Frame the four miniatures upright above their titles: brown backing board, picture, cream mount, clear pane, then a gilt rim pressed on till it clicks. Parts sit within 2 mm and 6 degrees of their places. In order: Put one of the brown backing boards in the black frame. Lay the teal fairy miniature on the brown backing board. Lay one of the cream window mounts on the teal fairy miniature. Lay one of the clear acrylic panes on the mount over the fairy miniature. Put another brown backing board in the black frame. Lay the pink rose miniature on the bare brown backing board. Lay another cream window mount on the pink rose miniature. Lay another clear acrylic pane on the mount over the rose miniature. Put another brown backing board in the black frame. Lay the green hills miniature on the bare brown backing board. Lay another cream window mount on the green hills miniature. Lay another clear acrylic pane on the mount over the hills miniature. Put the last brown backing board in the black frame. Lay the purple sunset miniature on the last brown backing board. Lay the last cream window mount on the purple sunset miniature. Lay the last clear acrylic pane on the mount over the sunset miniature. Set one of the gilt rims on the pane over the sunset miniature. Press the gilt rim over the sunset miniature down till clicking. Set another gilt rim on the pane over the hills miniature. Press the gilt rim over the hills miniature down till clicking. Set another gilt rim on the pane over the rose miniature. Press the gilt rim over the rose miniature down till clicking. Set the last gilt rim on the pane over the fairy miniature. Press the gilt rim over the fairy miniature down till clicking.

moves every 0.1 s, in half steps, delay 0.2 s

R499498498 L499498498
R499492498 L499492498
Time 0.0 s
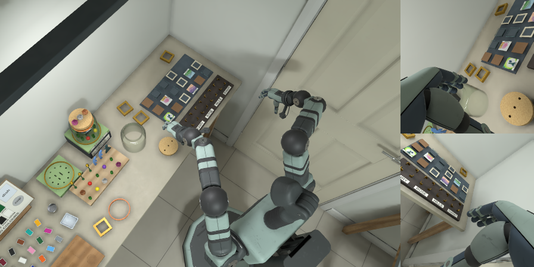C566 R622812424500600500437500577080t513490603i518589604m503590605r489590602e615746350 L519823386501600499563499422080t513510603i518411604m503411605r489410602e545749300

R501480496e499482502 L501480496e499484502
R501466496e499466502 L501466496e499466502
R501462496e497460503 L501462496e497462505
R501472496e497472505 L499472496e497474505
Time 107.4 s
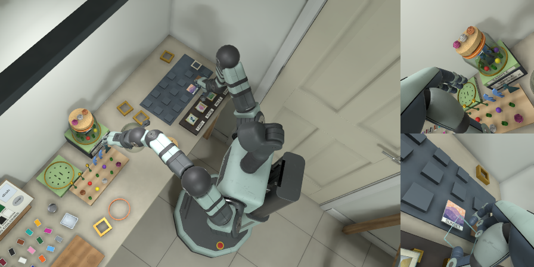C566 R556870469500600499439500580026t513513591i514566592m505537555r492535549e570754443 L462816370501600500596499471080t513510603i518411604m503411605r489410602e531741313

R548502486500462500500e568516534
R538506489502470499500e533520526
R523512493502482499500e511524522
R511514495500492500500e501520516
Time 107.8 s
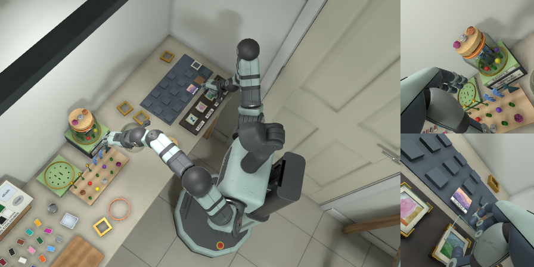C566 R566871467500600499421500561026t513513591i514566592m505537555r492535549e585757451 L462816370501600500596499471080t513510603i518411604m503411605r489410602e531741313

hold
hold
hold
R501500498502500499500
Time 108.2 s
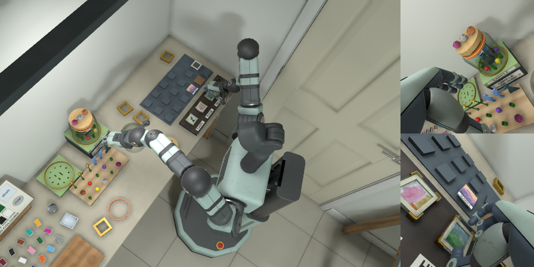C566 R567873466500600499419500558026t513513591i514566592m505537555r492535549e586760453 L462816370501600499596499471080t513510603i518411604m503411605r489410602e531741313

R502502499502498499500
R502504499
R502506499
R501506498
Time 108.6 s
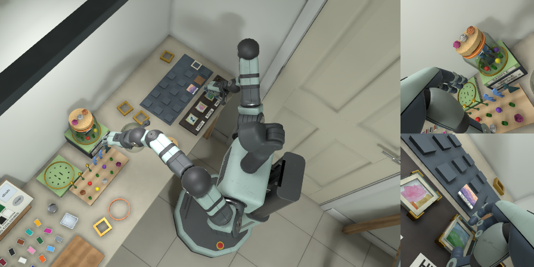C566 R567874467500600500418500558026t513513591i514566592m505537555r492535549e586760454 L462816370501600500596499471080t513510603i518411604m503411605r489410602e531741313

R501504498
hold
hold
hold
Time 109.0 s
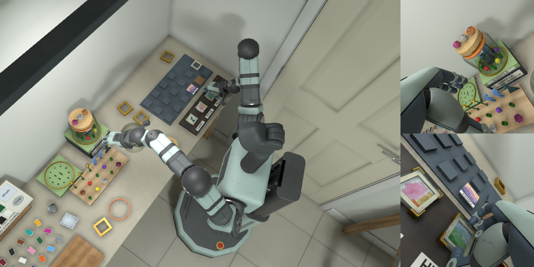C566 R567875467500600500418500558026t513513591i514566592m505537555r492535549e586761455 L462816370501600500596499471080t513510603i518411604m503411605r489410602e531741313

Rt501502500i500497500
Rt499500500i500499500
Rt500499500i500501500
Rt499499500
Rt500498500i500502500
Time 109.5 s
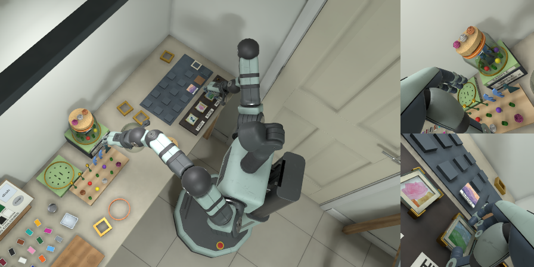C566 R567875467500600500418500558026t513513591i514566592m505537555r492535549e586761455 L462816370501600500596499471080t513510603i518411604m503411605r489410602e531741313

Rt500496501i500505501m500499503r500499503
Rt500494503i499506503m500500505r500499504
Rm500500505r500499505
Rm500500504r500499504
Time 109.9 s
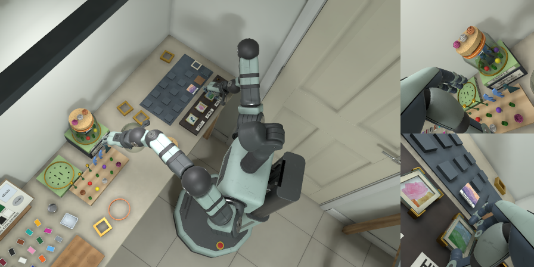C566 R567875467500600500418500558032t513509592i513571593m505537557r492534551e586761455 L462816370501600500596499471080t513510603i518411604m503411605r489410602e531741313

Rm500500503
R501494498
R501484498r500500501
R493476512
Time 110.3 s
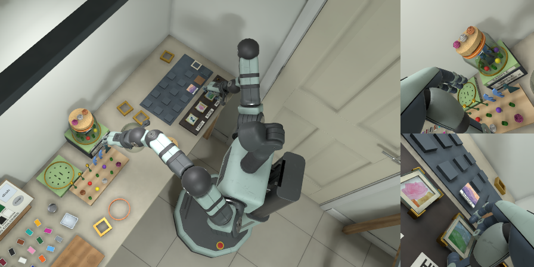C566 R567875467500600500418500558036t513506594i513573595m505537562r492533555e586761454 L462816370501600500596499471080t513510603i518411604m503411605r489410602e531741313

R479474535
R465482558
R455492576500498500500
R454498578
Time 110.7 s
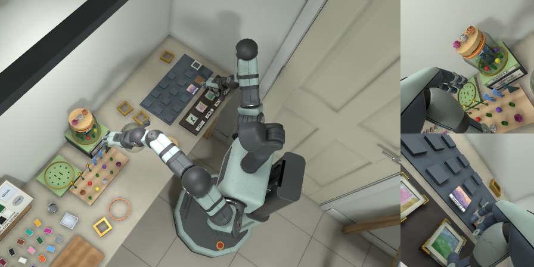C566 R563870474500600500418500558036t513506594i513573595m505537562r492533555e582757450 L462816370501600500596499471080t513510603i518411604m503411605r489410602e531741313

R459502573
R470506553
R483512528
R494512508
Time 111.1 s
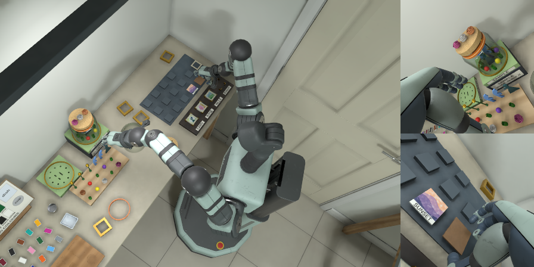C566 R554871489500600500418500557036t513506594i513573595m505537562r492533555e577761452 L462816370501600499596499471080t513510603i518411604m503411605r489410602e531741313

hold
hold
hold
R501508498
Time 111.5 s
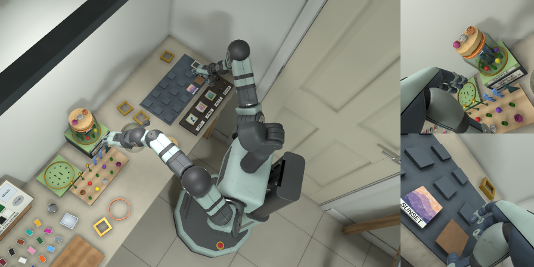C566 R553873490500600500418500557036t513506594i513573595m505537562r492533555e577762453 L462816370501600500596499471080t513510603i518411604m503411605r489410602e531741313

R499518498
R501524498
R501522498
R501512498
hold
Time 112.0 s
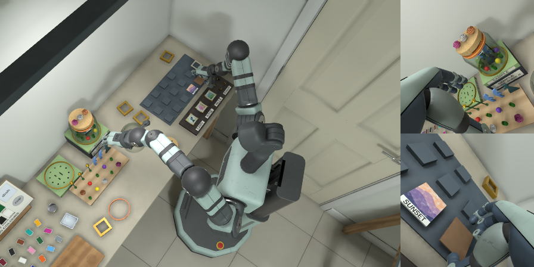C566 R553877490500600500418500557036t513506594i513573595m505537562r492533555e577766455 L462816370501600500596499471080t513510603i518411604m503411605r489410602e531741313

hold
R501498498
Rt500502499i500498498
Rt500505497i500495497
hold
Rt500505498i500496499
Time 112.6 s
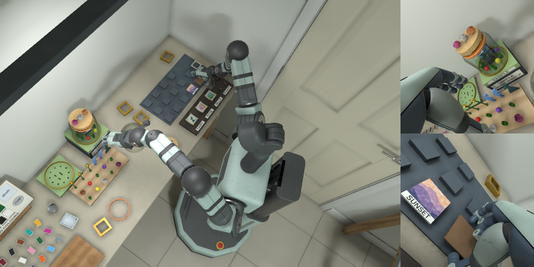C566 R553878490500600500418500557035t513507593i513571594m505537562r492533555e577767456 L462816370501600500596499471080t513510603i518411604m503411605r489410602e531741313

Ri500497499
Rt501505499i501496499
Rt501505500i501495500
Rt500501500i500499500
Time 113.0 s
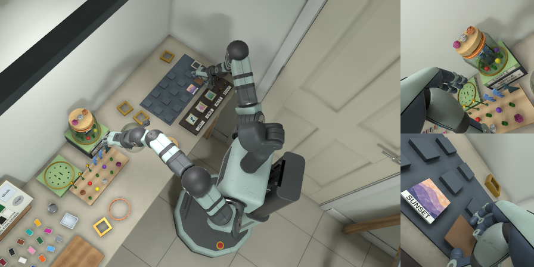C566 R553878490500600500418500557026t513513591i513566591m505537562r492533555e577767456 L462816370501600500596499471080t513510603i518411604m503411605r489410602e531741313

Rt499503499i500497499m500500499r500500499
Rt500504499i501496499m500500497r500500497
hold
Rm500500497
Ri500495499m500500497r500500498
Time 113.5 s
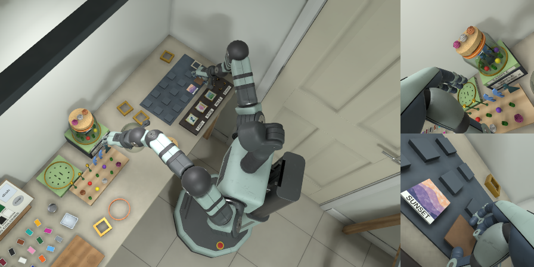C566 R553878490500600500418500557026t513513591i514566591m505537560r492534553e577767456 L462816370501600500596499471080t513510603i518411604m503411605r489410602e531741313

Rr500500498
hold
R501496498m500500498r500500498
R501486498
R505474496
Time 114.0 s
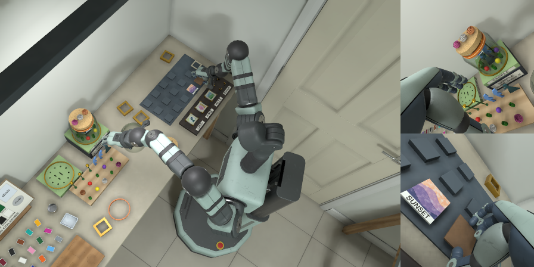C566 R553878490500600500418500557026t513513591i513566591m505537556r492534551e577767456 L462816370501600500596499471080t513510603i518411604m503411605r489410602e531741313

R523462493m500500499r500501499
R549460488
R574472483
R594488479
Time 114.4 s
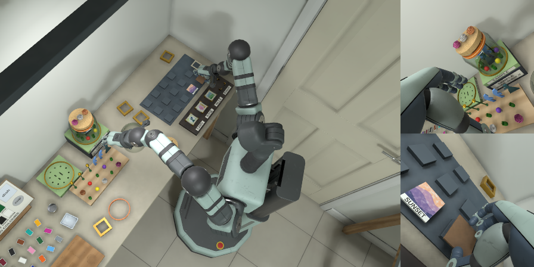C566 R557872489500600500418500557026t513513591i513566591m505537555r492534549e579761453 L461816370501600500596499471080t513510603i518411604m503411605r489410602e531741313

R594498481r500501499
R583504484
R555510488
R527514492
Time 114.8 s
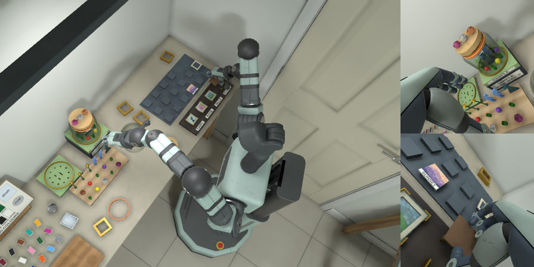C566 R576871486500600500418500557026t513513591i513566591m505537555r492535548e588761455 L462816370501600500596499471080t513510603i518411604m503411605r489410602e531741313

R509510495
hold
hold
hold
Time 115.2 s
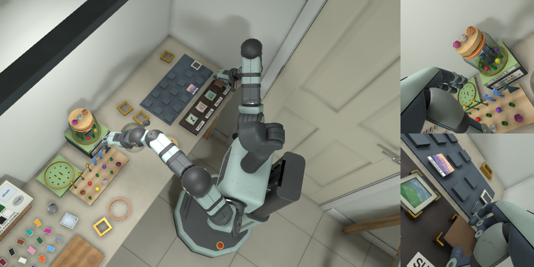C566 R580873485500600500418500557026t513513591i513566591m505537555r492535548e591763456 L462816370501600500596499471080t513510603i518411604m503411605r489410602e531741313

R501502498
R501506498
R501508498
R501508498
R499508498
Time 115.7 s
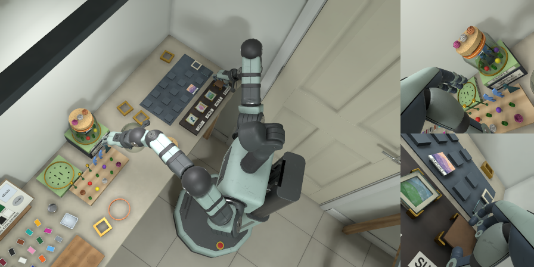C566 R580874485500600500418500557026t513513591i513566591m505537555r492535548e591764457 L462816370501600500596499471080t513510603i518411604m503411605r489410602e531741313

R499508498
R501508498
R501508498
hold
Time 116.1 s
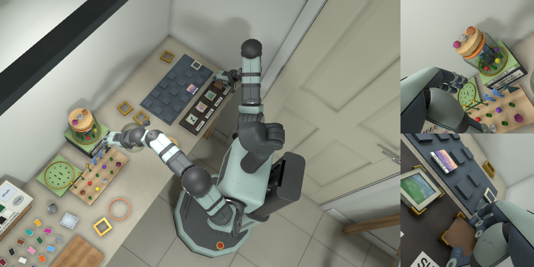C566 R579877485500600500418500557026t513513591i513565592m505537555r492535548e592766458 L462816370501600500596499471080t513510603i518411604m503411605r489410602e531741313

R501500498
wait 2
Rt500502500i501498500
R501496498t499500500i500499500
Rt500499500i500501500
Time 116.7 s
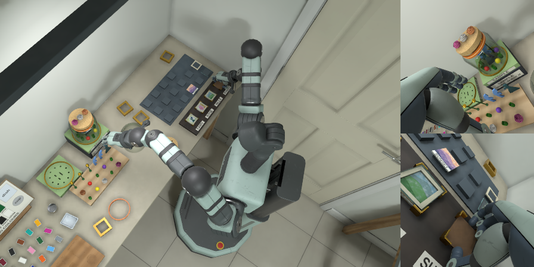C566 R579877485500600500418500557026t513513591i513566592m505537555r492535548e592767459 L462816370501600500596499471080t513510603i518411604m503411605r489410602e531741313

R501494498t500499500
R501492498t500498500i499502500
R501490498t500495502i500505502m500500504r500499503
R501484498t500495503i500506503m500500505r500499505
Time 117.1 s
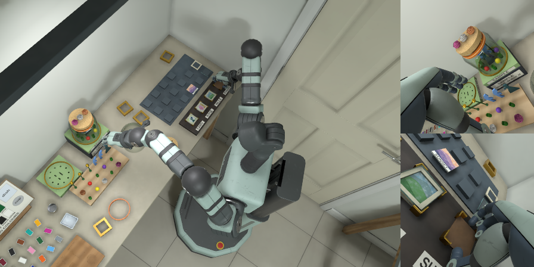C566 R580877485500600500418500557027t513512591i513566592m505537555r492535548e592766458 L462816370501600500596499471080t513510603i518411604m503411605r489410602e531741313

R497478497m500500505
R474474491m500500504r500499504
R447472484
R425482478m500500502r500500502
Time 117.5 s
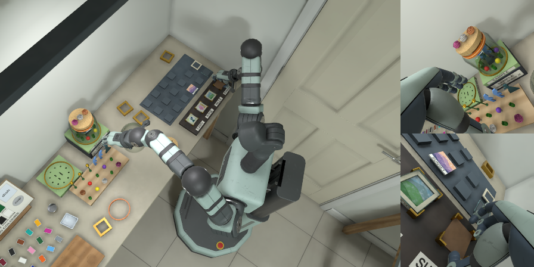C566 R579873485500600500418500557035t513507594i513572594m505537560r492534553e589763456 L462816370501600500596499471080t513510603i518411604m503411605r489410602e531741313

R412492476
R405498474
R407498475
R416500475e449496475
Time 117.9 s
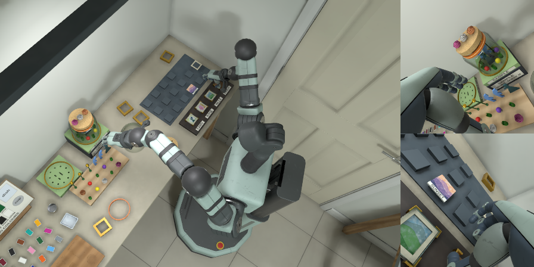C566 R562870481500600500418500557035t513506594i513572595m505537562r492534555e578758450 L461816370501600500596499471080t513510603i518411604m503411605r489410602e531741313

R427504478
R452510487
R479514494
R495510497
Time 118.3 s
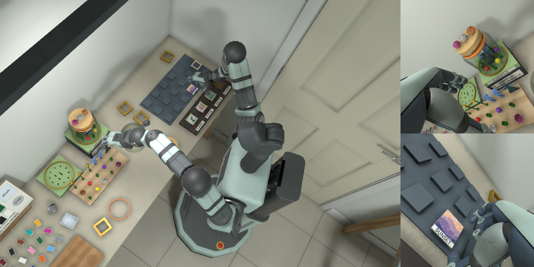C566 R544871476500600500418500557035t513506594i513572595m505537562r492534555e569758446 L462816370501600500596499471080t513510603i518411604m503411605r489410602e531741313

hold
hold
hold
R501506496
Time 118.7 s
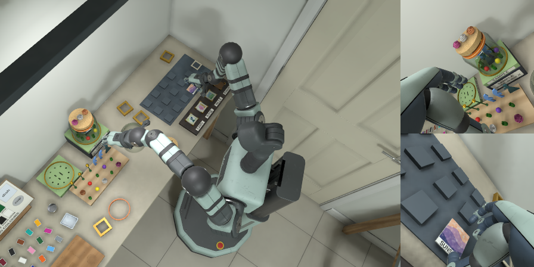C566 R543873476500600500418500557035t513506594i513572595m505537562r492534555e568760447 L462816370501600499596499471080t513510603i518411604m503411605r489410602e531741313

R501516496
R501522498
R501520498
R501512498
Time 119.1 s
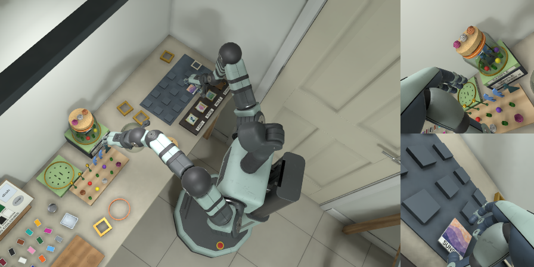C566 R543876476500600500418500557035t513506594i513572595m505537562r492534555e567762448 L462816370501600500596499471080t513510603i518411604m503411605r489410602e531741313

hold
R501498498
hold
Rt500501499i500498498
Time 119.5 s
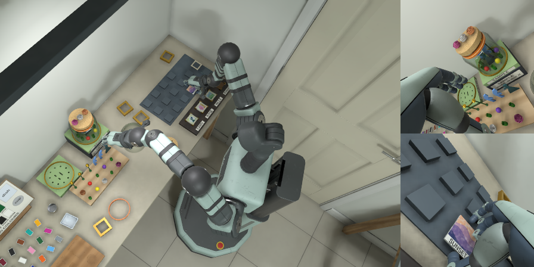C566 R543878476500600500418500557035t513506594i513572595m505537562r492534555e567764449 L462816370501600500596499471080t513510603i518411604m503411605r489410602e531741313

Rt500504497i500495497
Rt500504497
Rt500505498i500496499
Ri500496500
Rt500504500i500495500
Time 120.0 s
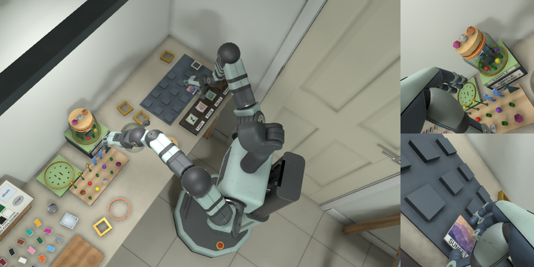C566 R543878476500600500418500557029t513511591i513567592m505537562r492534555e567764449 L462816370501600500596499471080t513510603i518411604m503411605r489410602e531741313

Rt501505500i501495500
Rt500501499i500499499
Rt500504499i501496499m500500498r500500499
Ri501495498m500500497r500500497
hold
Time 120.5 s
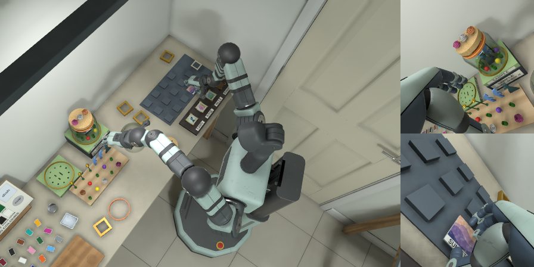C566 R543878476500600500418500557026t513512591i513565592m505537562r492534555e567764449 L462816370501600500596499471080t513510603i518411604m503411605r489410602e531741313

Rt500505499m500500497
Rr500500498
Rm500500497r500500498
hold
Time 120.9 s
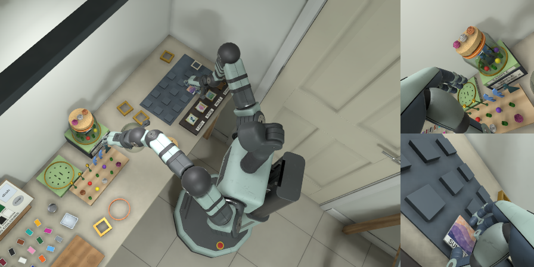C566 R543878476500600500418500557026t513512591i514565592m505537558r492534552e567764449 L462816370501600500596499471080t513510603i518411604m503411605r489410602e531741313

R501496498m500500497r500500498
R501488498
R506476498
R522462504i500495499r500501499
R545456510
